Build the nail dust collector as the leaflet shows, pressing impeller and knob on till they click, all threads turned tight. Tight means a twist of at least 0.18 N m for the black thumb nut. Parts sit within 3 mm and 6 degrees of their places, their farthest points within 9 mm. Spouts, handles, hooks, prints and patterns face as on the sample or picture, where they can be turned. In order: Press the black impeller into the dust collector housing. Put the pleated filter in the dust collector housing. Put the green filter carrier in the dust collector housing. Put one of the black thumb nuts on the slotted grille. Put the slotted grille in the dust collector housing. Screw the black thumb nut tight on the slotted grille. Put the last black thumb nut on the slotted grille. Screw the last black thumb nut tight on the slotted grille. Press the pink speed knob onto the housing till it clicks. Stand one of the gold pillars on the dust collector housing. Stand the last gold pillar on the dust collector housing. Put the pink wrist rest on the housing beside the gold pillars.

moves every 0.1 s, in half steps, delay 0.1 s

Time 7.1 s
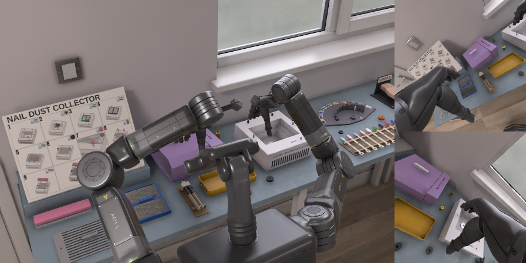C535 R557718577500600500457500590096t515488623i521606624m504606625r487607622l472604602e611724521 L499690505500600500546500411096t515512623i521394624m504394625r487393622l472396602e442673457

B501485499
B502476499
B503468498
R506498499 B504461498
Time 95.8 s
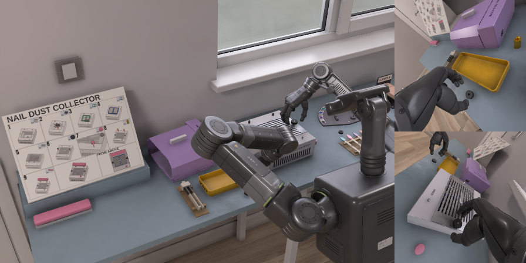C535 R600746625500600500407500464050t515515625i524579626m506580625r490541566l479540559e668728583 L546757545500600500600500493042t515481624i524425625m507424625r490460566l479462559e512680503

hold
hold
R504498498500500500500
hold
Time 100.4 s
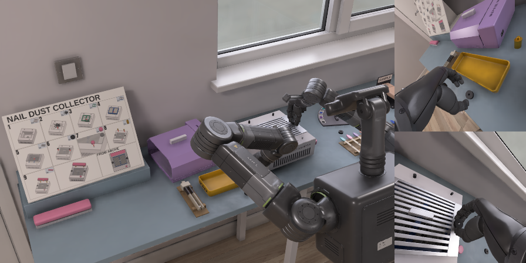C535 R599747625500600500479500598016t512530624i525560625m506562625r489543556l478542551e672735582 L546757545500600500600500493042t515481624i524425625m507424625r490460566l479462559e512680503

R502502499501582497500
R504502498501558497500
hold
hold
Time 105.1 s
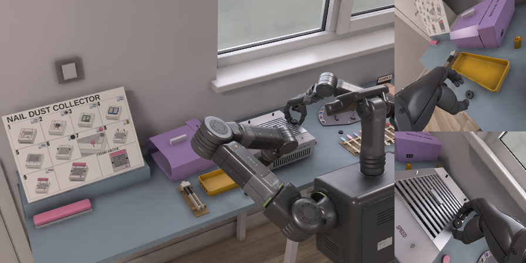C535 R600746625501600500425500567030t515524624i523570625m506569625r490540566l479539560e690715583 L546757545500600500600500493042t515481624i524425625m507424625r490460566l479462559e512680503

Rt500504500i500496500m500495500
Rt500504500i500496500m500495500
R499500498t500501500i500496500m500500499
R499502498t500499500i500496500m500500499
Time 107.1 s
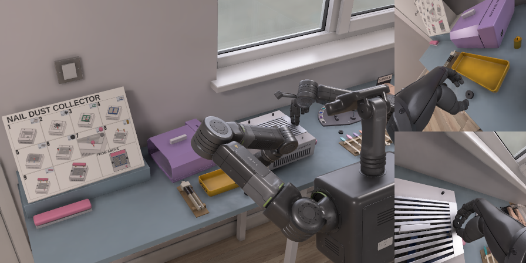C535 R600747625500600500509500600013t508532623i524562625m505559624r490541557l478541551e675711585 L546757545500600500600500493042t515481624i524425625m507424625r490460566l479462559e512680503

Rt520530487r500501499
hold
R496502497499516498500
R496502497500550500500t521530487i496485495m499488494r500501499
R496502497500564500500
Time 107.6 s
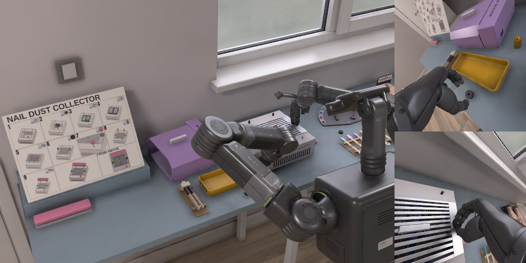C535 R600747625500600500512500599013t509532623i525562625m506559624r490542556l478542551e674711585 L546757545500600500600500493042t515481624i524425625m507424625r490460566l479462559e512680503

R496502497500546500500
Ri497484494m499492496
hold
hold
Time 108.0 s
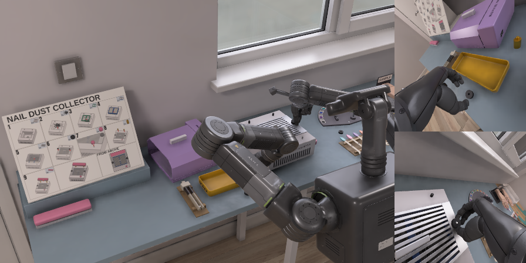C535 R601747625501600500540500592009t509534623i524562625m505555622r490543556l478542551e667711585 L546757545499600500600501493042t515481624i524425625m507424625r490460566l479462559e512680503

R491498500t512515495i497490497m500499500
R493494499t500501500i499498500m500503502
Rt499498500i499500500m500504502
Rt500497500i500500499m500504501
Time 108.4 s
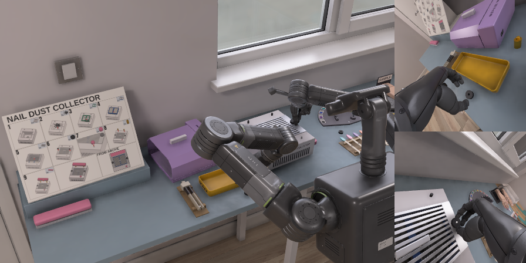C535 R600747625501600500540500592008t509535623i524564625m505552621r490543556l478542551e666711585 L546757545500600500600500493042t515481624i524425625m507424625r490460566l479462559e512680503

Rt501497500i500501500m500505501
Rt501497500i500501499m500505500
Rt503491501i499507500m501514502r500499502l500499501
R499496498t505489501i499511500m501520503r500498506l501498505
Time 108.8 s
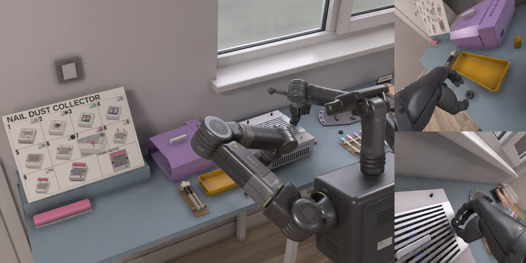C535 R600747625500600500540500592015t508531623i524566625m505556622r490543556l478542551e666711585 L546757545500600500600500493042t515481624i524425625m507424625r490460566l479462559e512680503

Rt505491501m502521503r500499504l500499504
Rt504495501i500503500m501508502r500498504l500499503
Ri500498500m500500501r500499505l500500502
hold
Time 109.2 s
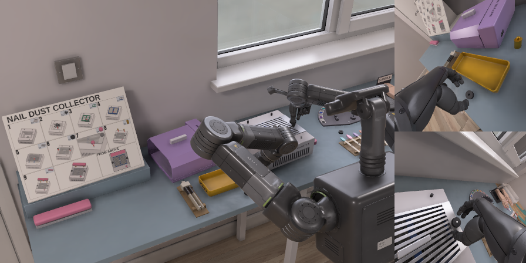C535 R599746625500600500540500592041t513521624i524576625m506577625r490541560l478540555e666711585 L546757545500600500600500493042t515481624i524425625m507424625r490460566l479462559e512680503

Rt501500500m500498500r500501503
R502498499r500500502l500500502
hold
Rr500500501
Rl500500501
hold
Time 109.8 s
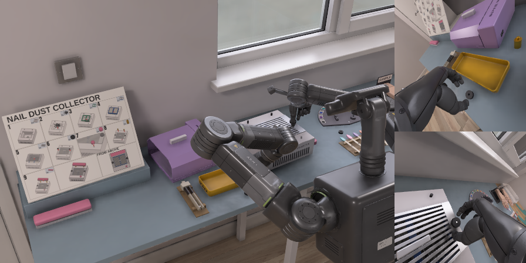C535 R600746625500600500540500592038t515520624i523574625m506574626r490540566l478540558e666711585 L546757545500600500600500493042t515481624i524425625m507424625r490460566l479462559e512680503

Rl501500501
L499508498
L498526496
R501498497l500499501 L498540496
L498544496
L499538498
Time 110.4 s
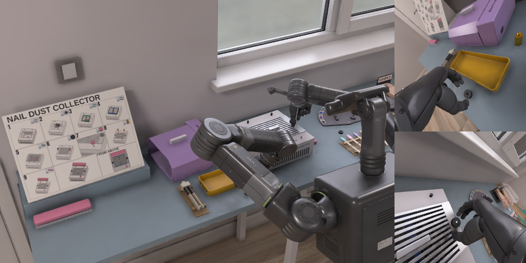C535 R600746625500600500540500592038t515520624i523574625m506574626r490540566l479540559e666711585 L546762545500600500600500493042t515481624i524425625m507424625r490460566l479462559e512682504

L501530497
L502518499
L501508497
hold
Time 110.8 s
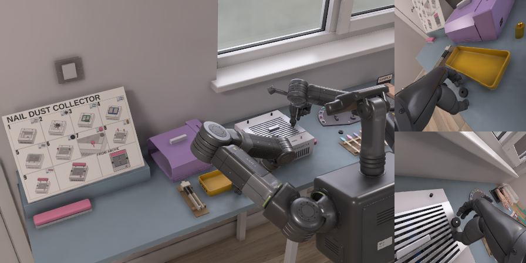C535 R600746625500600500540500592038t515520624i523574625m506574626r490540566l479539560e666711585 L546768545500600500600500493042t515481624i524425625m507424625r490460566l479462559e512686506

hold
hold
Lt500496500i500504500m500505500
hold
Li500504500m500505500
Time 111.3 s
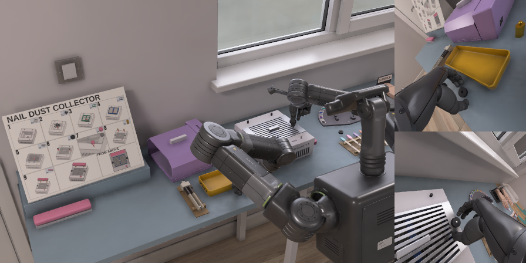C535 R600746625500600500540500592038t515520624i523574625m506574626r490540566l479539560e666711585 L546769545500600500600500493038t515480624i524427625m507427625r490460566l479462559e512686506

Lt500497500i500504500m500505500
Lt500497500i500504500m500505500
Lt500497500i500504500m500505500
Lt500497500i500504500m500505500
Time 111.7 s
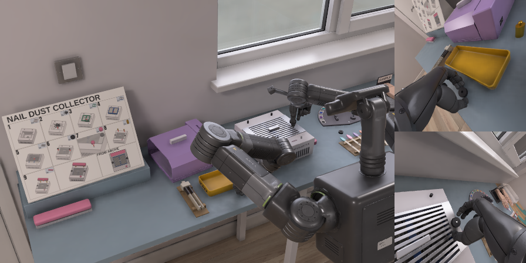C535 R600746625500600500540500592038t515520624i523574625m506574626r490540566l479539560e666711585 L546769545500600500600500493029t515476624i524432625m507433625r490460566l479462559e512686506

Lt500497500i500504500m500505500
Lt500497500i500504500m500506500
Lt499496500i500504500m500506500
Lt499501500i500504500m500501499
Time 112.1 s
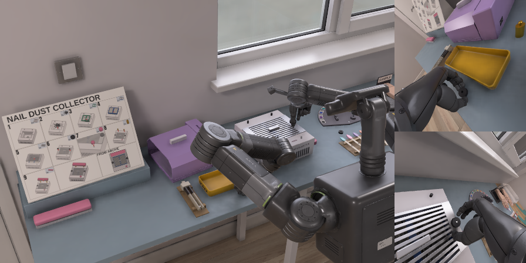C535 R600746625500600500540500592038t515520624i523574625m506574626r490540566l479539560e666711585 L546768545500600500600500493021t516474624i524436625m507438626r490460566l479462559e512686506

Li500505500
Lt500494499i499501500m499504499
Lt501485497i499503499m499508498r500500498l500499498
Lr500500497l501499497
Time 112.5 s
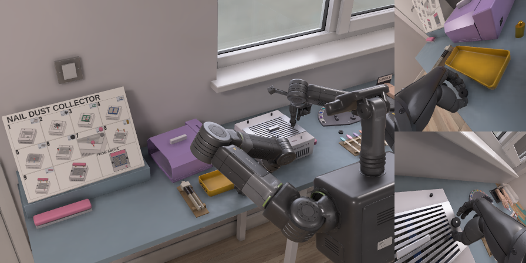C535 R600746625500600500540500592038t515520624i523574625m506574626r490540566l479539560e666711585 L546768545500600500600500493020t515475624i524438626m506440625r490460566l479461559e512686506

Lt502485496i499506498m500508497
Lt501485496r500500497l501499497
Lm500508496r500500497
Ll500500498
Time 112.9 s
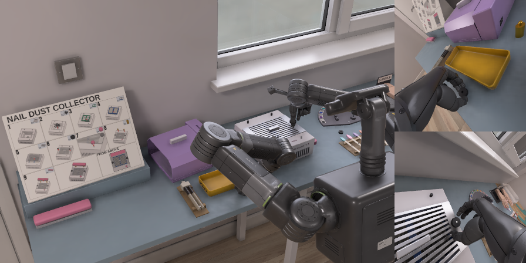C535 R600746625500600500540500592038t515520624i523574625m506574626r490540566l479539560e666711585 L546768545500600500600500493018t516472624i523438626m506441626r490460562l479460555e512686506

Lr500500497l500500498
hold
R501494497 L502496499r500499497l500499498
R501480497e502476499 L502480499
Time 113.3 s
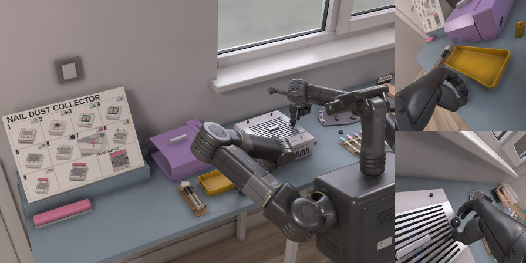C535 R600746625500600500540500592038t515520624i523574625m506574626r490540566l479539560e666711585 L546768545500600500600500493018t516472624i523438625m506441625r490460559l479460553e512686506

R502462499e499458498 L502458499
R503442501500498500500e503446496 L499432498r500499499l500499499e499460479
R510438506500494500500e508446494 L499416498e501452471
R529454533500488500500e527460496 L499400503e503444465
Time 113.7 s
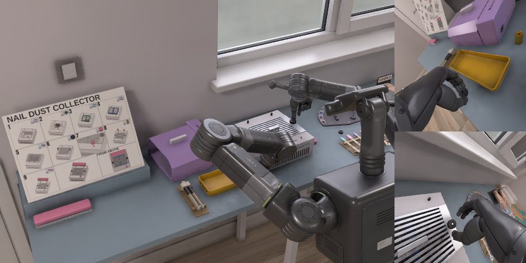C535 R600739625500600500539500592038t515520624i523574625m506574626r490540566l479539560e666704584 L546760545500600500600500493018t516472624i523438625m506441625r490459557l478459552e511682504

R552476562500484500500e546482498 L498390514r499499499e518428463
R571496579498482501500e558504501 L491404542e525440479
R580498575500482500500e566508499 L483426575e526466503
R590498544501480502500 L476460598e525498530
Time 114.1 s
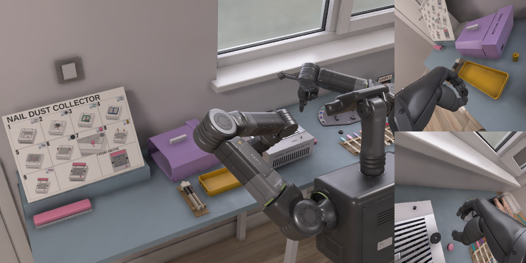C535 R610735637500600499529501596038t515520624i523574625m506574626r490540566l479539560e674699584 L544741550500600500600500493018t516472624i523438625m506441625r490458556l478458551e514670497

R594498506501476502500 L472484609t500484495i499507497m499508496r500499499e527516547
R592496465501478502500 L470498610t500482495i499508497m499509496e531524556
R584496435502480499500 L469500612t500480494i499509497m499510496e536530561
R576496417500482500500 L474500612t501479493m500511495e545528563
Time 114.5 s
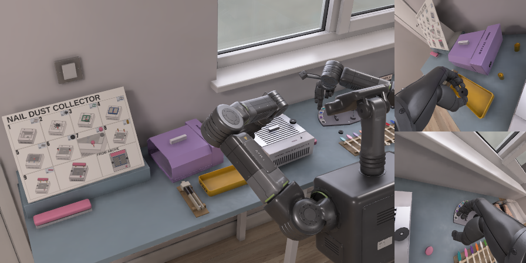C535 R628735637500600500515500599038t515520624i523574625m506574626r490540566l479539560e693701581 L539738571500600499600500493018t515472624i524438625m506441625r490457556l478458551e519671505

R571496413499482498500 L483500612e550540567
R570496415497484499500 L513500607e565546575
R564498421499486498500 L547502593e578544576
R553498435498488501500 L579502573e591534565
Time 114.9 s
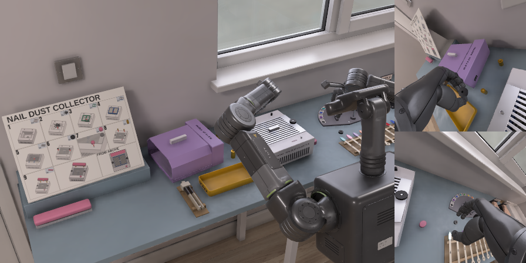C535 R642735621500600500504500600038t515520624i523574625m506574626r490540566l479539560e713703573 L539738592500600499600500493017t515472624i524438625m506441625r490457556l478458551e529678517

R538496451498490501500 L592500554e588532553
R519498471 L578508534e567538543
R505498487 L552518522e541542529
L522516509e519528516
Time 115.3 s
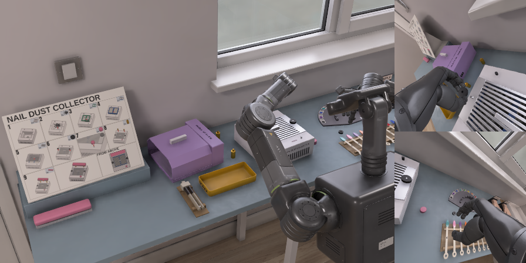C535 R649735613500600500498500600038t515520624i523574625m506574626r490540566l479539560e723705566 L555739602500600500600500493017t515472624i524438625m506441625r490457556l478458551e545684528

Le507514505
hold
R501494497
hold
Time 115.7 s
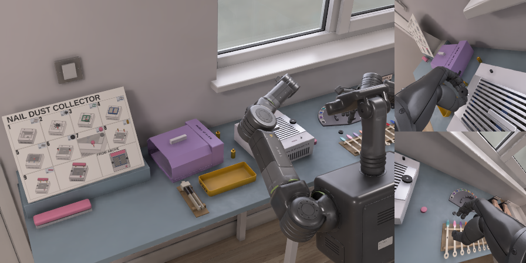C535 R648735613500600500498500600038t515520624i523574625m506574626r490540566l479539560e723705566 L557740604500600500600500493017t515472624i524438625m506441625r490457556l478458551e547687530

hold
hold
hold
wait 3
L497496495
